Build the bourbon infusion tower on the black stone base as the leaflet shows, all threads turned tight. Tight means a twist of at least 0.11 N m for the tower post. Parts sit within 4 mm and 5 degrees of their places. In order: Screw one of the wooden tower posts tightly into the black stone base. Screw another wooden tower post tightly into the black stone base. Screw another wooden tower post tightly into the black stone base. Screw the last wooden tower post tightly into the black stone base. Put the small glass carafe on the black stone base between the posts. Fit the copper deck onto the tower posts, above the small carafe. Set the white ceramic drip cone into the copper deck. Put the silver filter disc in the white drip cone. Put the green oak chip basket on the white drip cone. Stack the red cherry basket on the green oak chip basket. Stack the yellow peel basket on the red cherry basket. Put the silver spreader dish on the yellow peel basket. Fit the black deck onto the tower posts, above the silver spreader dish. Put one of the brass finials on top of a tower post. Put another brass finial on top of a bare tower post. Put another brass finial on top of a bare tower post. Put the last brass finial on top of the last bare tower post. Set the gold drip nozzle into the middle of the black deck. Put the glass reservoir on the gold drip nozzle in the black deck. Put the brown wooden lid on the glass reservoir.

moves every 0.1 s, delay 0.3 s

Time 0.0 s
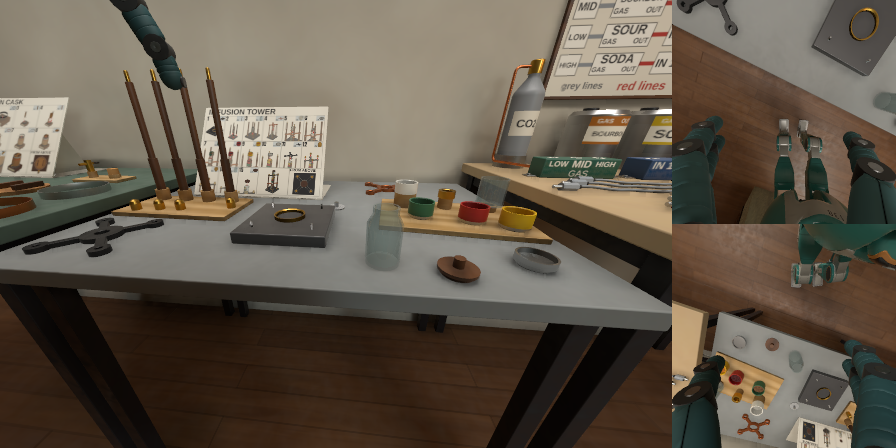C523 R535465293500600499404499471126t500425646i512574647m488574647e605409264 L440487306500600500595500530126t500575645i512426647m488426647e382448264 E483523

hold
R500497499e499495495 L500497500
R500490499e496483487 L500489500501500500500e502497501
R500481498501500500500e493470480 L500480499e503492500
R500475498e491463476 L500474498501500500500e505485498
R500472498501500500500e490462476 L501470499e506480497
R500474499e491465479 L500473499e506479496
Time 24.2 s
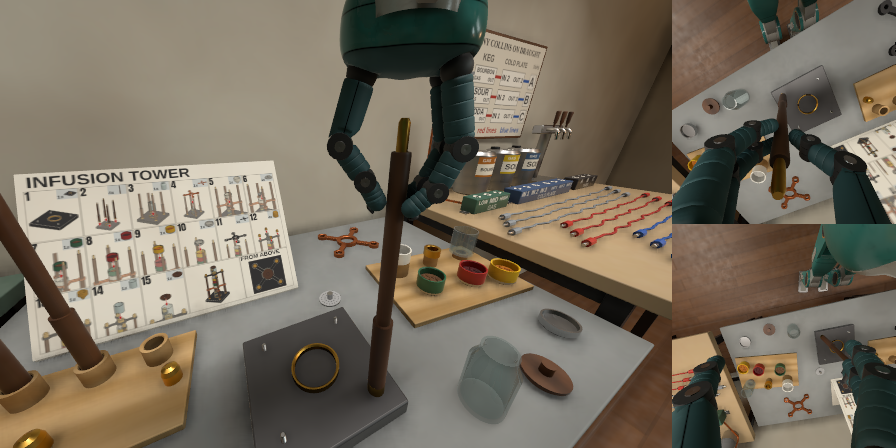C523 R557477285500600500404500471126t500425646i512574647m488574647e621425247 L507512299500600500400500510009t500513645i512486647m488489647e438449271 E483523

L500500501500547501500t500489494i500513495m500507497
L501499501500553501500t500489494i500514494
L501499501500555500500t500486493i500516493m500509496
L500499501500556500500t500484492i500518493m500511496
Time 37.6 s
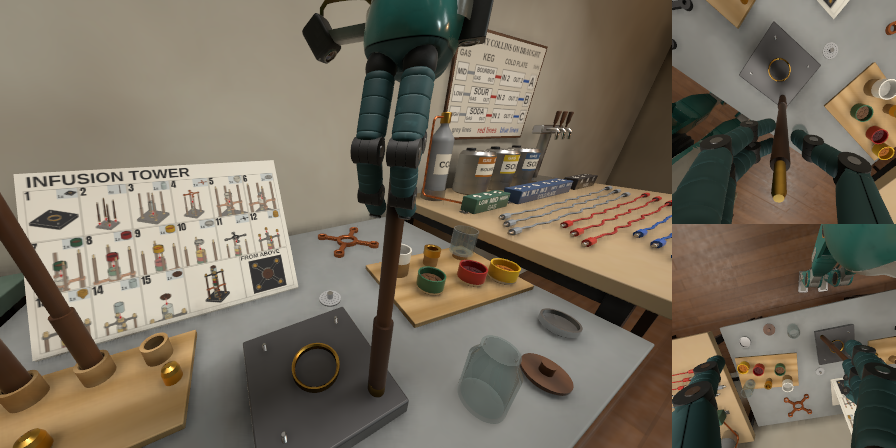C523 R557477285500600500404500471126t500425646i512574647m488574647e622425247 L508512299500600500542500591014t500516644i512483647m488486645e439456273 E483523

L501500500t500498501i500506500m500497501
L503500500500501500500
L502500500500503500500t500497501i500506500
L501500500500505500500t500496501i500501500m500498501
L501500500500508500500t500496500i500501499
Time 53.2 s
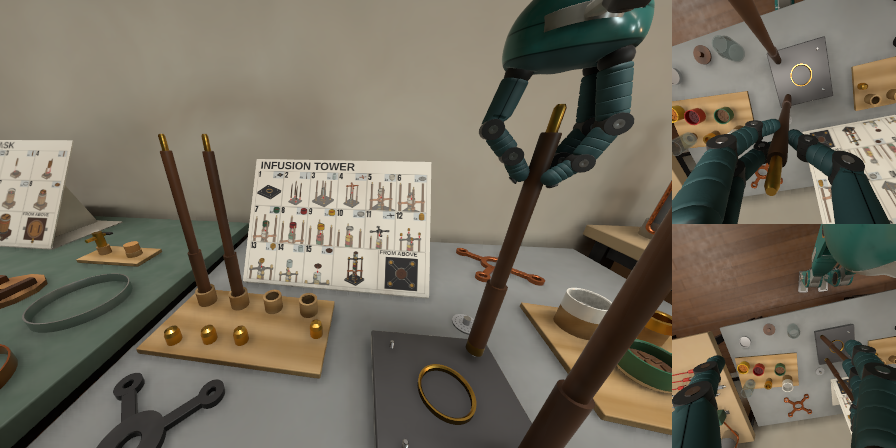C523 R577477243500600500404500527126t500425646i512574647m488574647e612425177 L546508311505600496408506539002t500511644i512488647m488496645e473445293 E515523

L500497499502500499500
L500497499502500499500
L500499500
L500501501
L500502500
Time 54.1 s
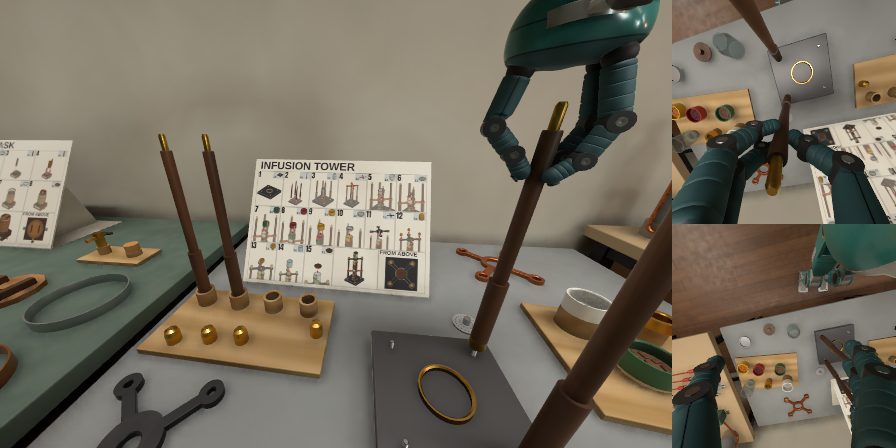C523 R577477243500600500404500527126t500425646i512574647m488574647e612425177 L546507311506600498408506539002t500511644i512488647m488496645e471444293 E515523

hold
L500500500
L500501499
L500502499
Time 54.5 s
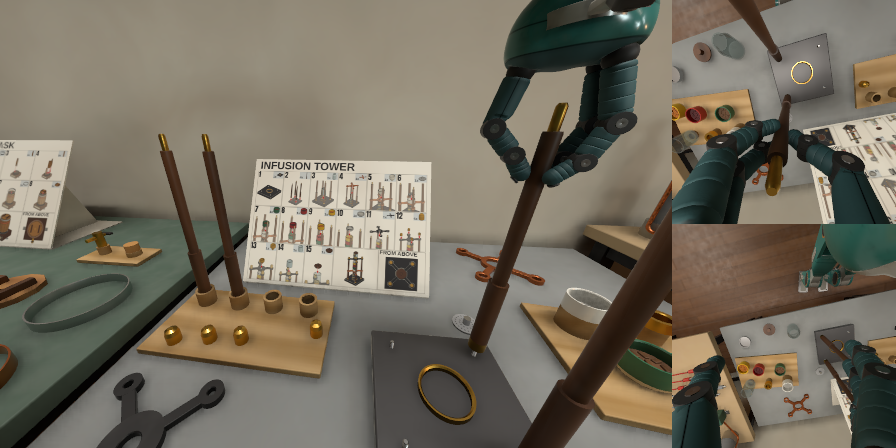C523 R577477243500600500404500527126t500425646i512574647m488574647e612425177 L546507311506600498408506539002t500511644i512488647m488496645e471444293 E515523

L500502499
L500503500e500498499
L500504500
L500505500
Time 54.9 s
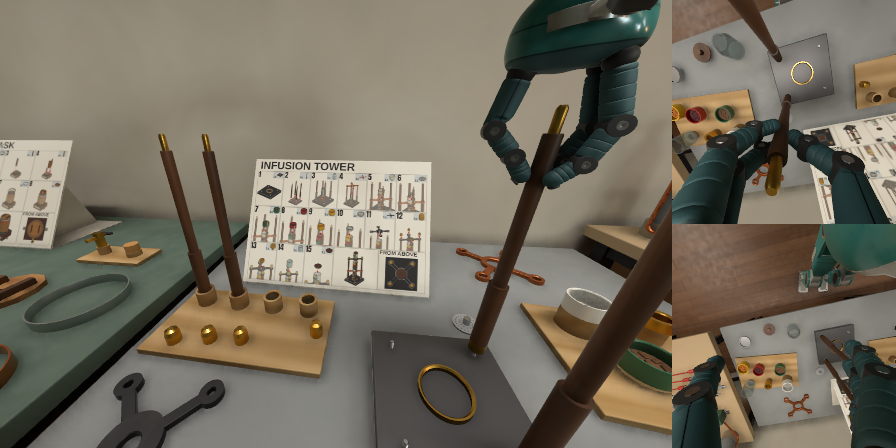C523 R577477243500600500404500527126t500425646i512574647m488574647e612425177 L546508311506600498408506539002t500511644i512488647m488496645e471444293 E515523

L500506500
L500506500
L500505499
L500499499
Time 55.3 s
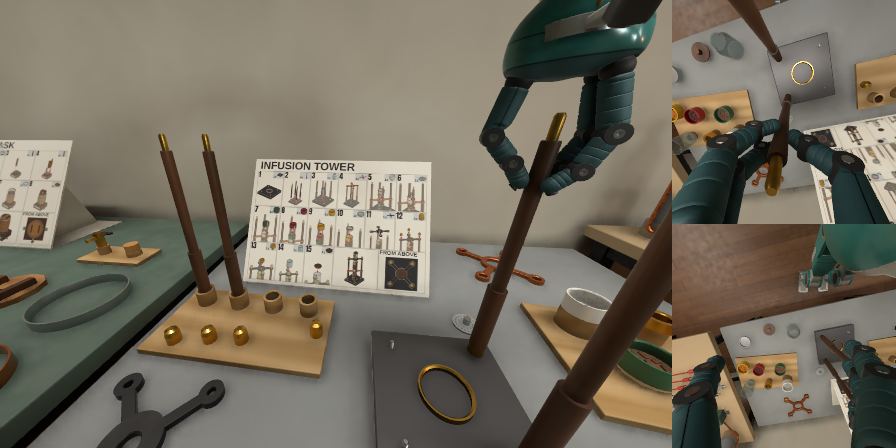C523 R577477243500600500404500527126t500425646i512574647m488574647e612425177 L546510311506600498408506539002t500511644i512488647m488496645e472444293 E515523

hold
hold
hold
hold
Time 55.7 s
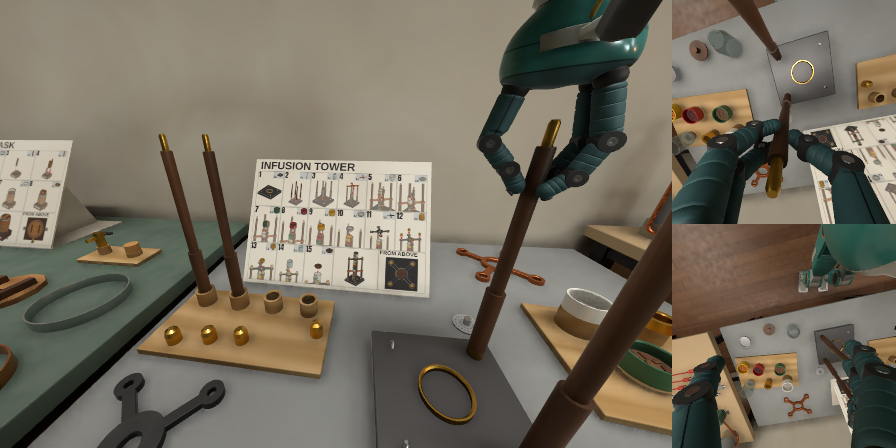C523 R577477243500600500404500526126t500425646i512574647m488574647e612425177 L546511311506600498408506539001t500511644i512489646m488496645e472445293 E515523

hold
L501500498500507500500t500486493i500519490m500502499
L501500497501515501500t500487494i500518491m500501500
L501500498501526502500t500488495i500517492m500500501
L501500498501536502500t500489495m500499500
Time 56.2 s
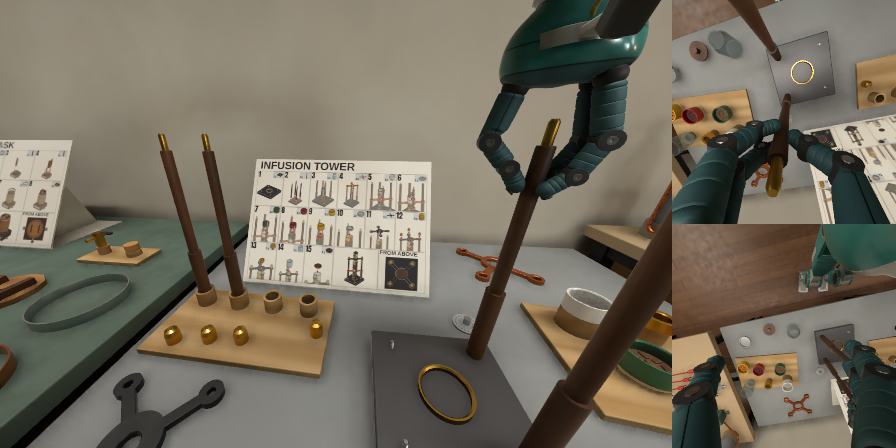C523 R577477243500600500404500527126t500425646i512574647m488574647e612425177 L546511311506600498409506540001t500511644i512489646m488496645e472445293 E515523

L501500498501547501500m500499500
L501501498502555501500
L501501498502559501500t500489496i500516492m500498501
L501500499502560501500t500490496
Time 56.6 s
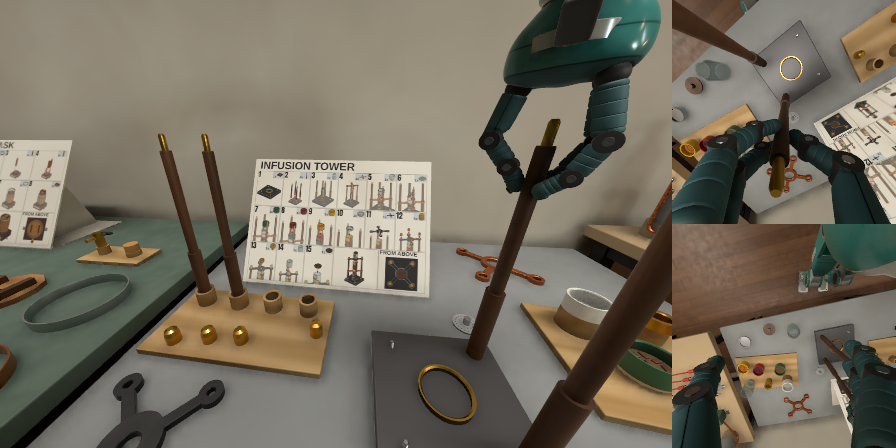C523 R577477243500600500404500527126t500425646i512574647m488574647e612425177 L546511311503600498434504575002t500512645i512489646m488496645e473446293 E515523

L502500499502560501500
L501501499501559500500
L501501499500559500500i500515493
L501500499500559500500
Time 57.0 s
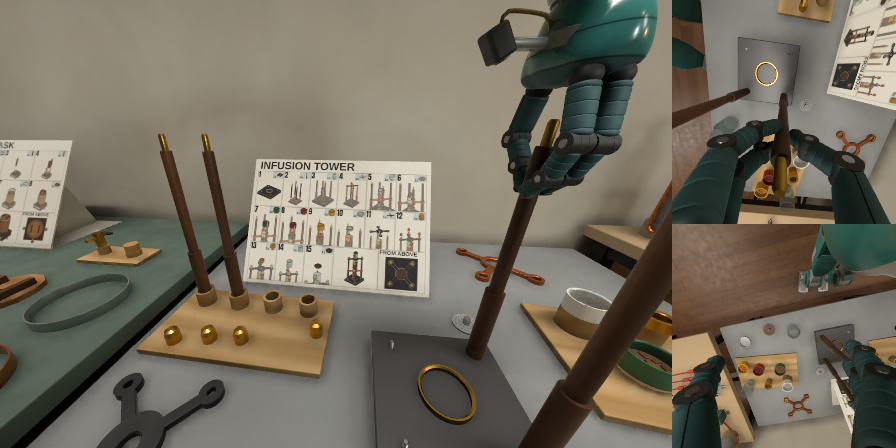C523 R577477243500600500404500527126t500425646i512574647m488574647e612425177 L547511311501600500514500599002t500512645i512489646m488496645e475449293 E515523

L502500498501558500500
L501500498501558500500
L501500498500559500500
L501501498500559500500i500515493
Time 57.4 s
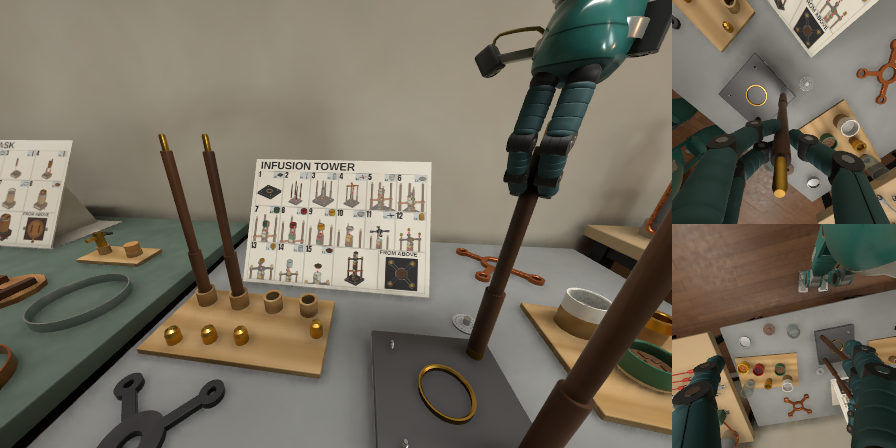C523 R577477243500600500404500527126t500425646i512574647m488574647e612425177 L547511311501600500585499552002t500512645i512488646m488495645e475452293 E515523

L501500498500558500500
L501500498500559500500
L500501498500559499500i500516492
L500500499500559499500
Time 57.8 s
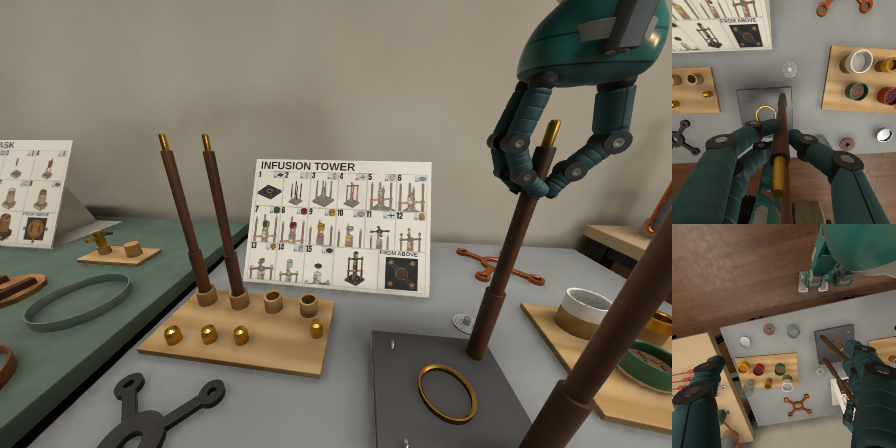C523 R577477243500600500404500527126t500425646i512574647m488574647e612425177 L547511310501600500595499468002t500511645i512488646m488495645e475453294 E515523

L500500499500559500500
L501500499500558500500t500492496i500518492
L501500499500558499500
L501500499500559499500
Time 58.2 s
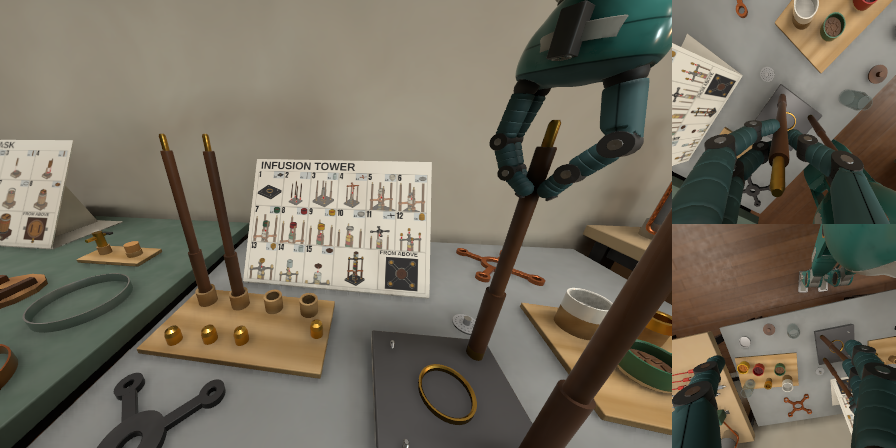C523 R577477243500600500404500527126t500425646i512574647m488574647e612425177 L547511310501600500536500407002t500510645i512487646m488494645e474455295 E515523

L501500499500559500500
L501500499500558500500
L501500498500549500500
L501500498500538500500
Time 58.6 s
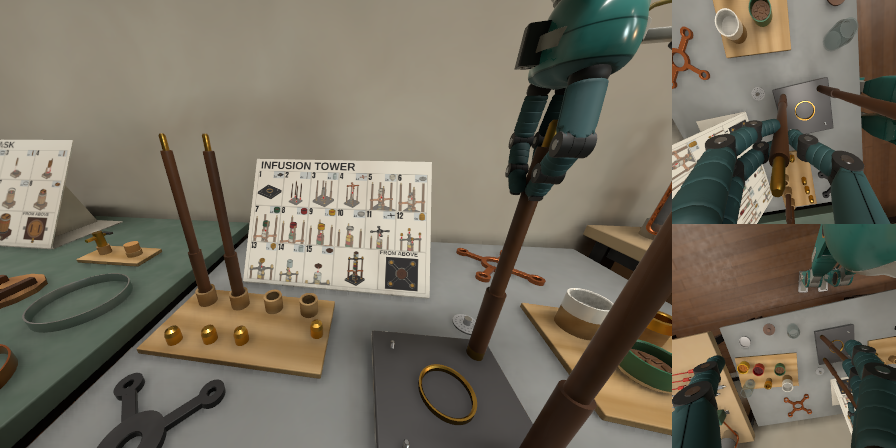C523 R577477243500600500404500527126t500425646i512574647m488574647e612425177 L546511310501600500452501412002t500511645i512488646m488495645e473456295 E515523

L501500498500522500500
L502500497
hold
L501500497499500500500
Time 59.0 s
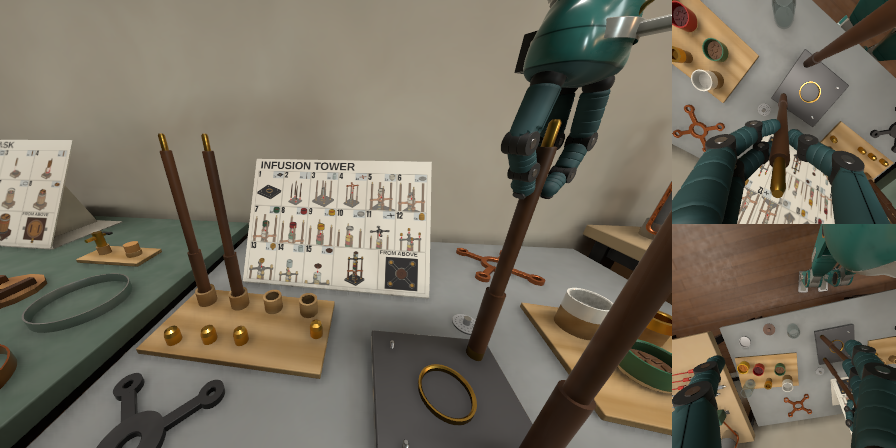C523 R577477243500600500404500527126t500425646i512574647m488574647e612425176 L546511310501600501409501459002t500511645i512488646m488495645e473457295 E515523

hold
hold
L502500497500498500500t500493497i500512495
L503500497500496500500t500498499i500504498m500499500
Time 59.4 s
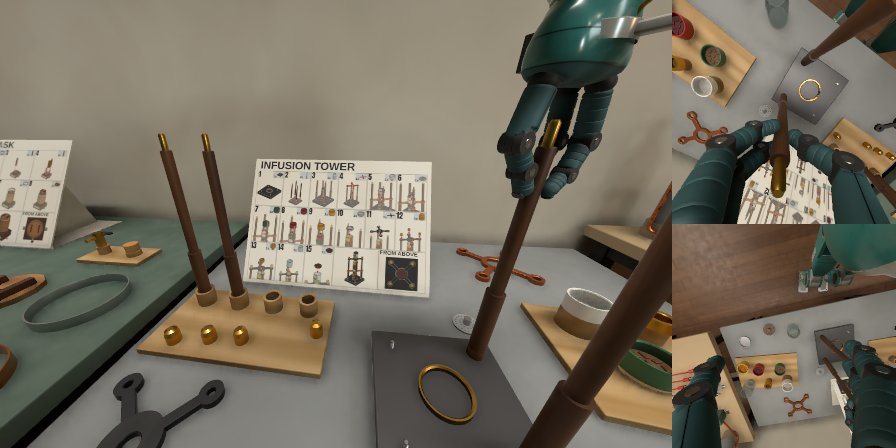C523 R577477243500600500404500527126t500425646i512574647m488574647e612425176 L546511311501600500408501462002t500511645i512488646m488495645e473457295 E515523

L503500497499490500500t500501500i500499500
L503501497499482500500t500502500i500498500m500497500
L503500496500473500500t500503500i500497500m500496500
L503500496500464499500t500503500i500496500m500495501
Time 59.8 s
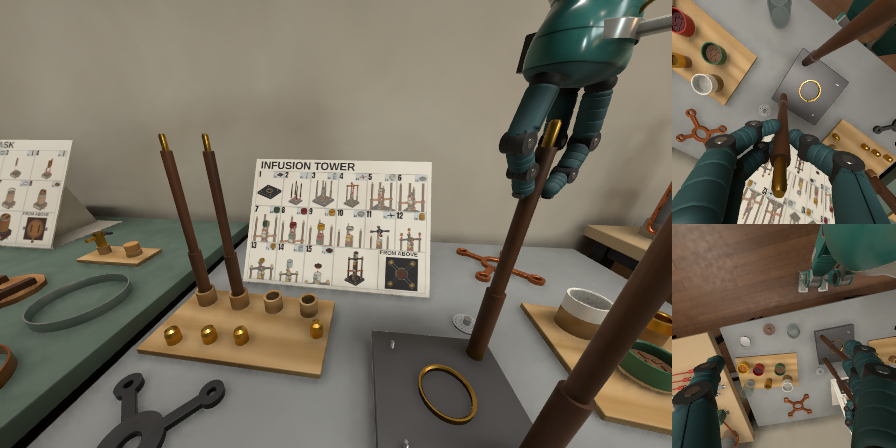C523 R577477243500600500404500527126t500425646i512574647m488574647e612425177 L546511311501600500409501458003t500512645i512488646m488495645e473457295 E515523

L503500496499455499500m500495501
L502500497499447500500t500501500i500499500m500496501
L502500498500443500500i500501500
L502501498500443500500
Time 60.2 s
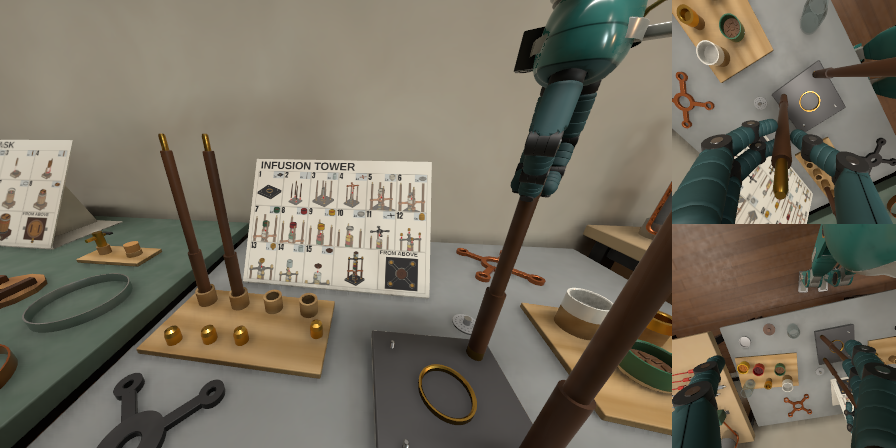C523 R577477243500600500404500527126t500425646i512574647m488574647e612425177 L546511310501600500430501429009t500515645i512485646m488492645e474457295 E515523

L502501499499443500500
L501500500499443500500m500503499
L501499500500443500500
L501499500500444500500m500504498
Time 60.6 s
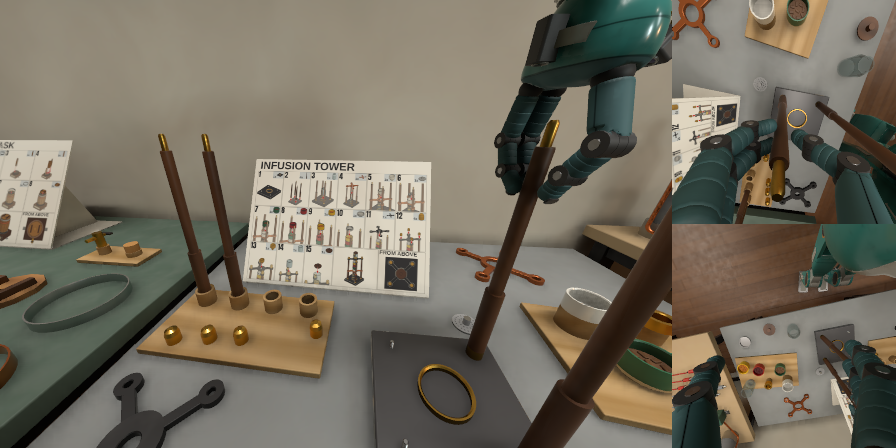C523 R577477243500600500404500527126t500425646i512574647m488574647e612425177 L547511310501600500513500401014t500516645i512484646m488486646e474456295 E515523

L501500500500444500500m500504498
L500500501500444500500
L500500501500444500500m500504499
L500500501500443500500
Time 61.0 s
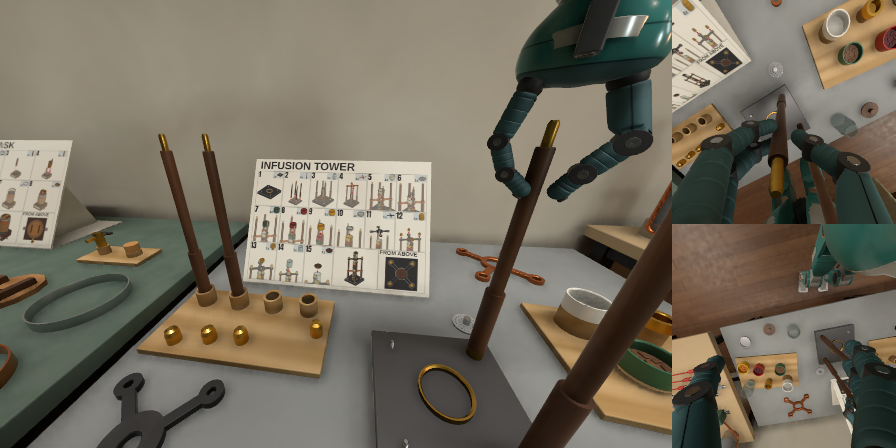C523 R577477243500600500404500527126t500425646i512574647m488574647e612425177 L547511310501600500583499444013t500516645i512484646m488488646e474455294 E515523

L500500501500443500500m500501500
L500500501500444500500m500499501e502493498
L500500501499444500500m500498501
L499500501499443500500m500496501
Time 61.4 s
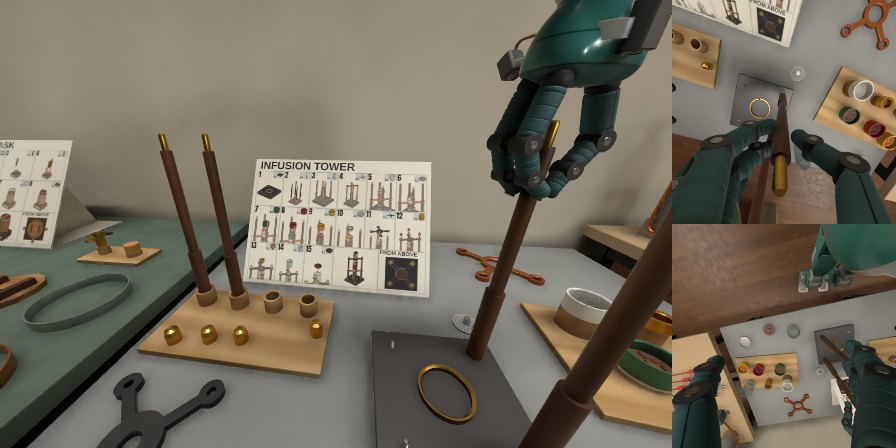C523 R577477243500600500404500527126t500425646i512574647m488574647e612425177 L547511310501600500597499525011t500516645i512484646m488491644e475454294 E515523

L499500501500444500500t500501500i500499500m500494501
L499500501500444500500m500494501
L499500500500444500500
L499500500500444500500t500501500
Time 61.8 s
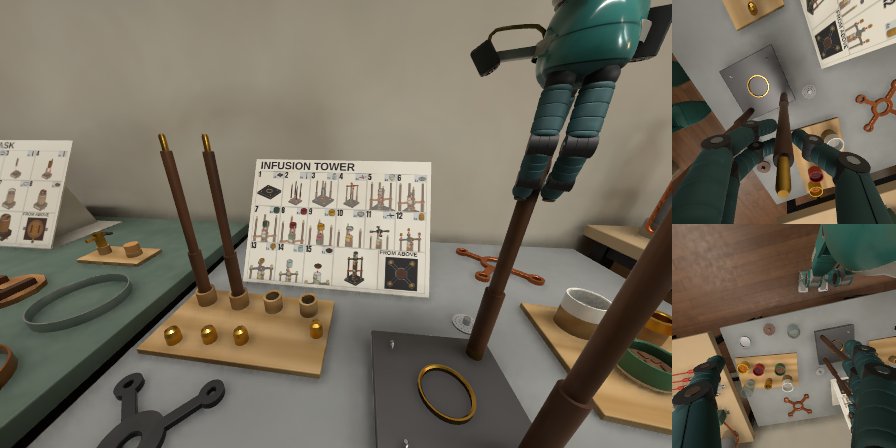C523 R577477243500600500404500527126t500425646i512574647m488574647e612425177 L547511311501600500546500589013t500516645i512484646m488489645e475451293 E515523

L499500500499444500500
L499500499499444500500
L499500499500444500500m500499500
L500500499500445500500
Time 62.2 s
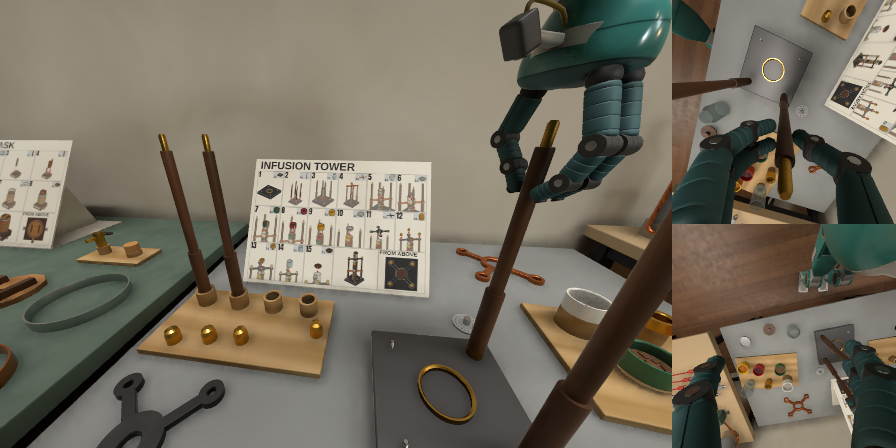C523 R577477243500600500404500527126t500425646i512574647m488574647e612425177 L547511311501600500465500594017t500518645i512484646m488484646e475449293 E515523

L500500499500453500500
L500500499500464500500e502492496
L500500500499480500500
L500500500500493500500
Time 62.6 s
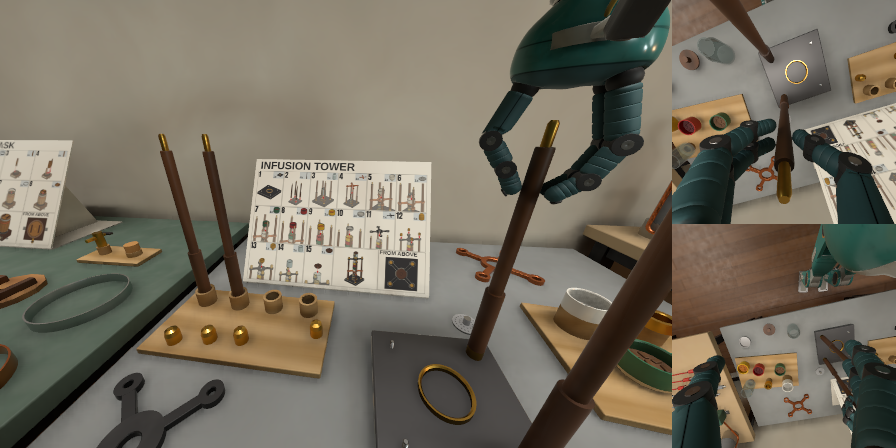C523 R577477243500600500404500527126t500425646i512574647m488574647e612425177 L546511310501600500412501547017t500518645i512484646m488483646e475446292 E515523

L500501500500499500500
hold
Lt500497500i500503500m500504500
L498500502500501500500t500496500i500504500
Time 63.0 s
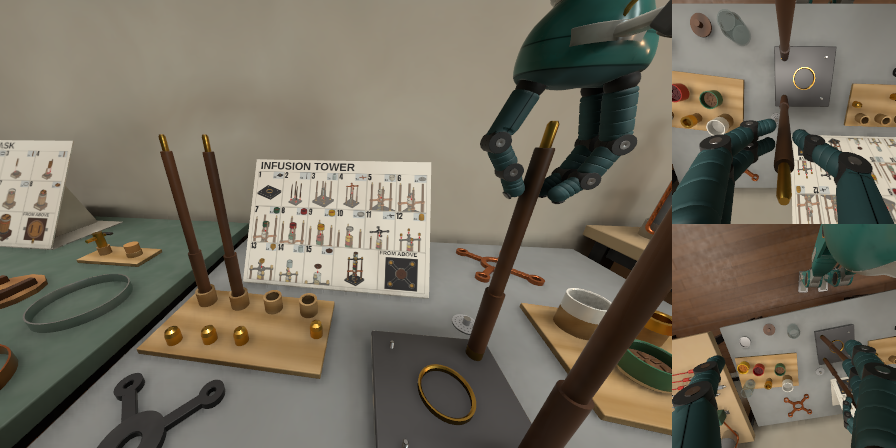C523 R577477243500600500404500527126t500425646i512574647m488574647e611425177 L546511310501600500401501515017t500518645i512484646m488483646e475444291 E515523

L497500504500502500500m500504500
L498500503500505500500t500496500i500504500m500505500
L499500502500508500500t500499500i500501500m500501500
L500500501500514500500t500492496i500507497m500506497
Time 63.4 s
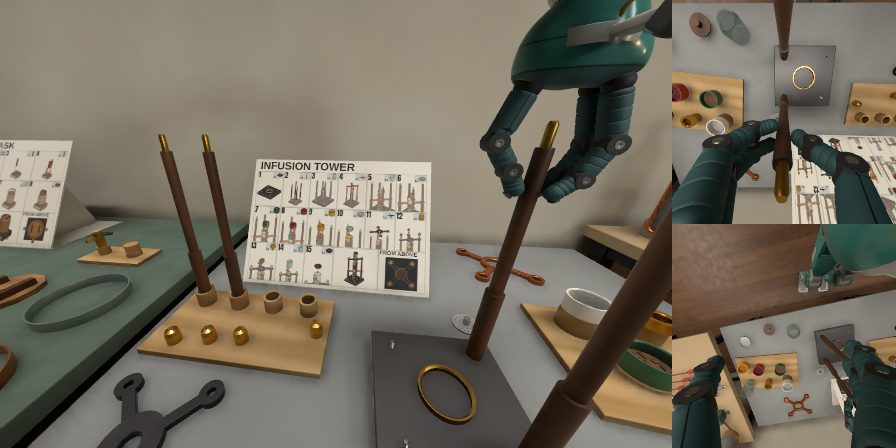C523 R577477243500600500404500527126t500425646i512574647m488574647e611425177 L546511311501600500401501515012t500515645i512486646m488486646e475444291 E515523

L500500501500520500500t500485493i500512495m500511495
L500500501500530500500t500489495i500510496m500508497
L500500502501539500500t500488494i500512495m500507497
L501500502501547500500t500488494i500513495m500508497
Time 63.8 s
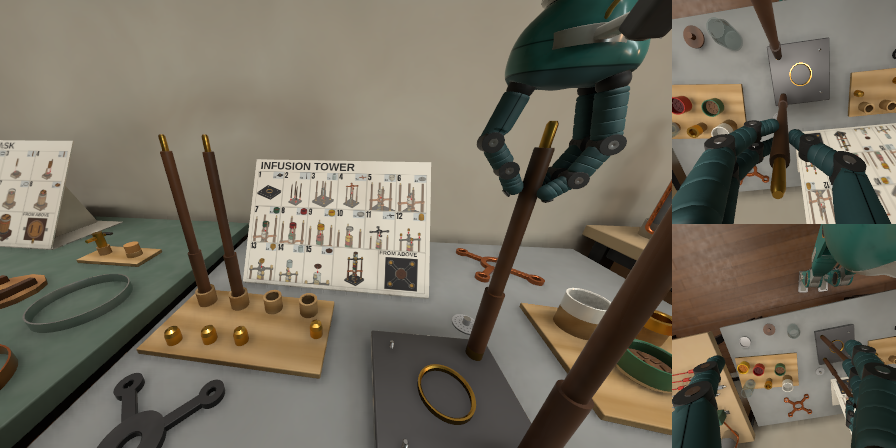C523 R577477243500600500404500527126t500425646i512574647m488574647e611425177 L546511311501600500405501531006t500512644i512487646m488490645e474445292 E515523

L501499501500552500500t500487493i500514494m500509496
L501499501500554500500t500485492i500516493m500511495
L501500501501555500500t500482491i500517492m500513494
L501499501501555500500t500485492i500516493m500511495
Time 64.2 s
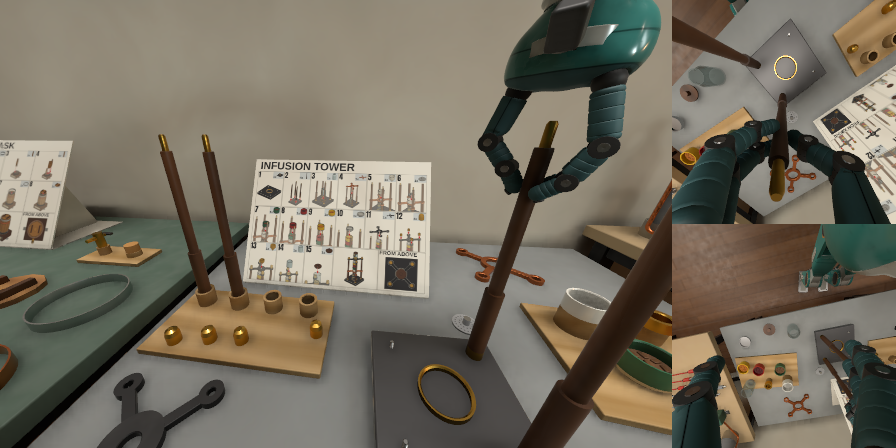C523 R577477243500600500404500527126t500425646i512574647m488574647e611425177 L546511312501600500441501580004t500510644i512487646m488491645e474447293 E515523

L501499501500555501500t500483491i500517492m500513494
L501499501500555501500t500482490i500518491
L501499500501555500500t500481490i500520491m500515493
L500499500501555499500
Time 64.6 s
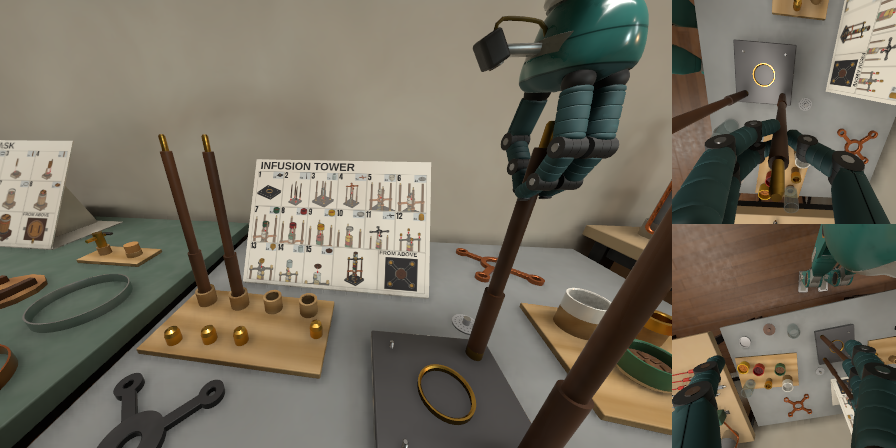C523 R577477243500600500404500527126t500425646i512574647m488574647e611425177 L547511312501600500518500598003t500510643i512488646m488491645e474450293 E515523

L500499500500556500500
L500499501500555500500
L500499501501555500500
L499499501501555499500
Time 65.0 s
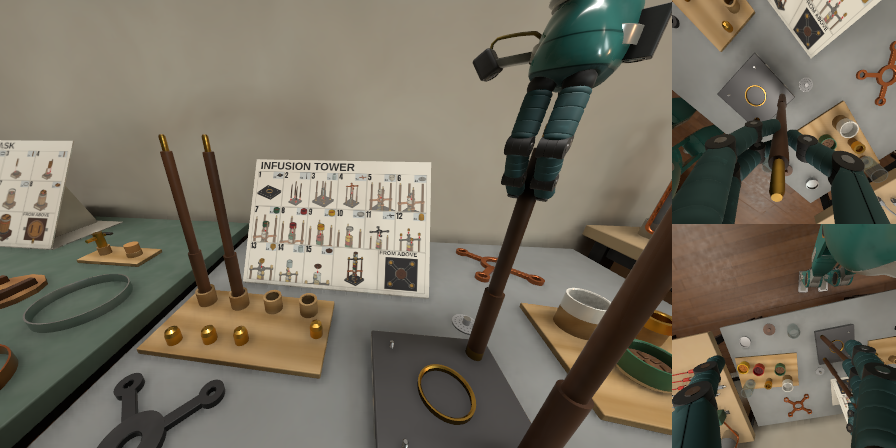C523 R577477243500600500404500527126t500425646i512574647m488574647e611425177 L547512311501600500584499554003t500510644i512488646m488492645e475452293 E515523

L499499501500555500500
L499499501500555500500
L499499501501555499500i500518492m500513494
L499499501501555499500
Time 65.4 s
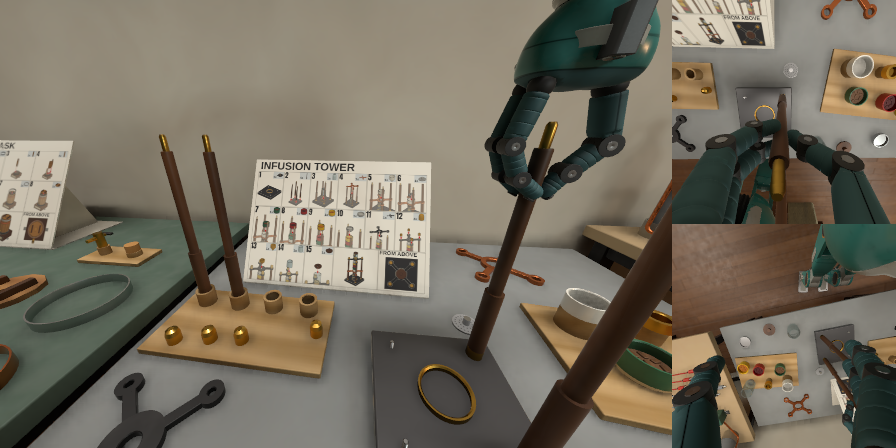C523 R577477243500600500404500527126t500425646i512574647m488574647e611425177 L547512311501600500597499475002t500510644i512489646m488492645e475454294 E515523

L499499502500556500500
L499499502500555500500
L499499502500555500500
L499499502501555500500t500482490i500517492m500512495
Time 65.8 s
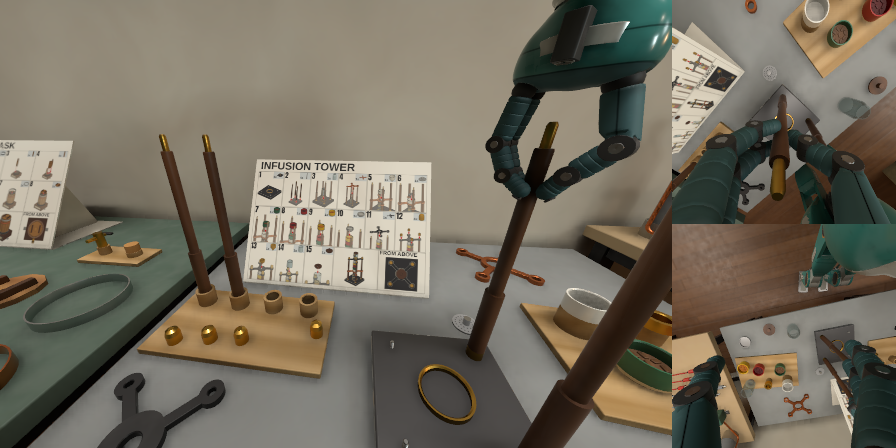C523 R577477243500600500404500527126t500425646i512574647m488574647e612425177 L547512310501600500547500412003t500510644i512489646m488492645e474455295 E515523

L499499502501555499500
L499499502500555499500
L499499502500554500500t500482491m500511495
L500499502500546500500i500516493
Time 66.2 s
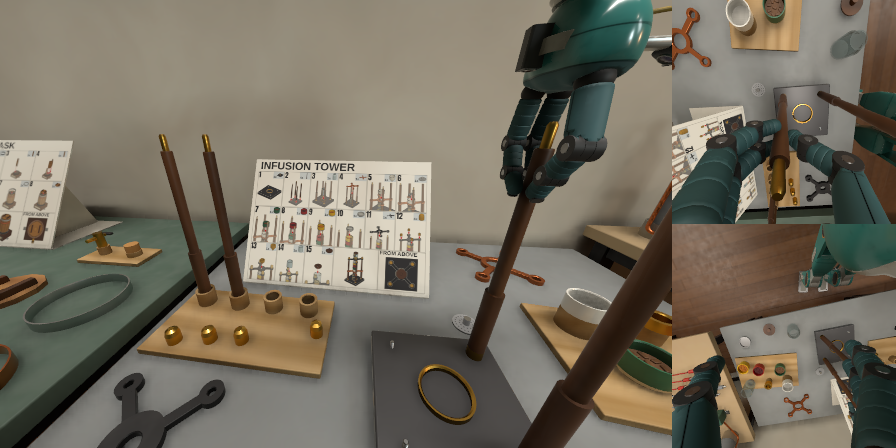C523 R577477243500600500404500527126t500425646i512574647m488574647e612425177 L546512310501600500467501406003t500510644i512489646m488492645e474457295 E515523

L500499502500535500500
L500499501500520500500m500510495
hold
L500499501500501500500t500483492
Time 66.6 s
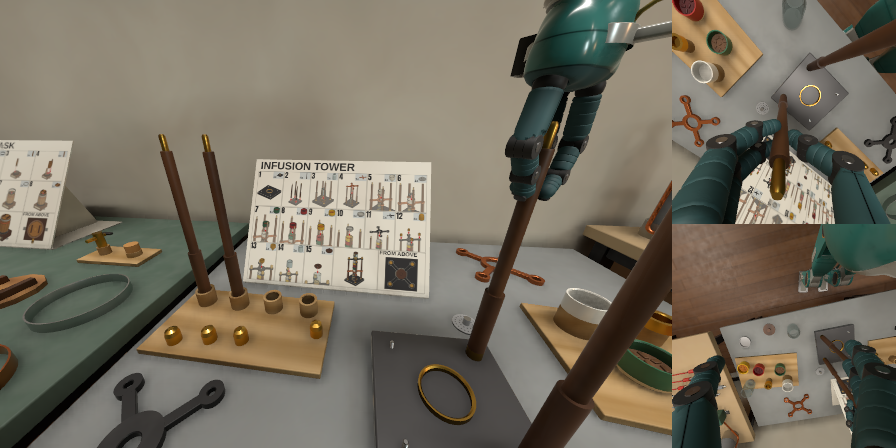C523 R577477243500600500404500527126t500425646i512574647m488574647e611425177 L546512311501600500413501451003t500510644i512489646m488492645e473458296 E515523

Lt500485493i500514494m500508497
Lt500483492i500516493m500510496
Lt500487494i500512495m500507497
L501500501500498500500t500496498i500504498m500503498
L502500501500496500500t500501500i500499500m500499500
L501500501500490500500t500502500i500498500m500498500
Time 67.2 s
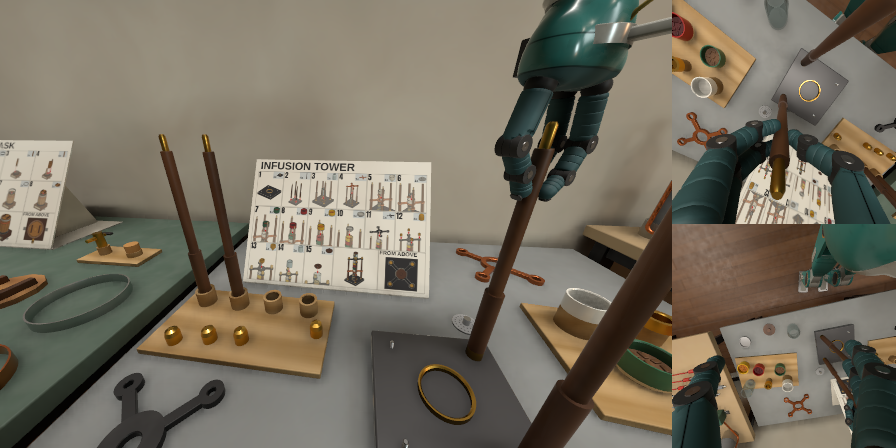C523 R577477243500600500404500527126t500425646i512574647m488574647e611425177 L546512311501600500407501462003t500511644i512489646m488492645e473458296 E515523

L501500500501482500500t500502500i500496500m500497500
L501500500500473500500t500502500m500497500
L501500499500464500500t500501499
L501500499500455500500
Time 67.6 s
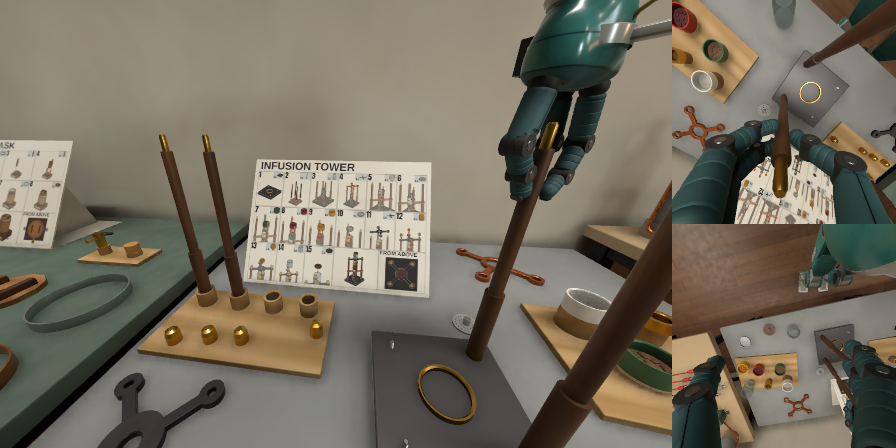C523 R577477243500600500404500527126t500425646i512574647m488574647e611425177 L546512311501600500412501452008t500514645i512487646m488491645e473458295 E515523

L501500499500448500500m500499500
L501500500500445500500
L501500500500444500500
L501500500500443500500
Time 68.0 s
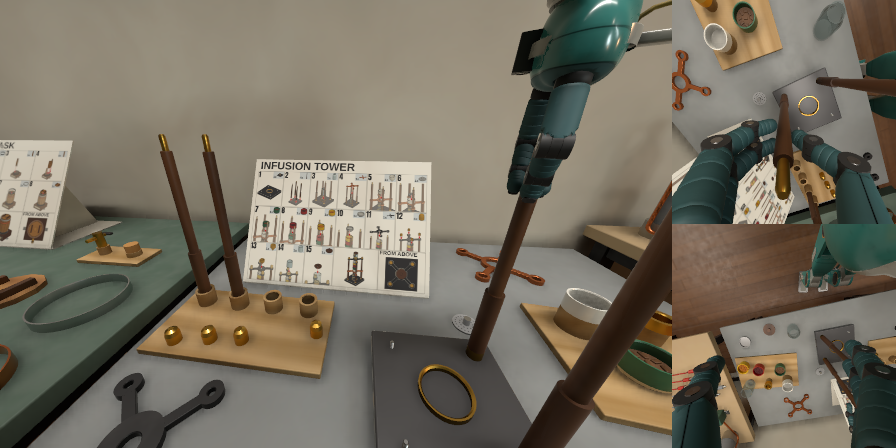C523 R577477243500600500404500527126t500425646i512574647m488574647e611425177 L546512311501600500453501412012t500516644i512484646m488488645e474457295 E515523

L501500500500443500500
L501500501500443500500t500499500
L501500501500444500500
L501500501500444500500
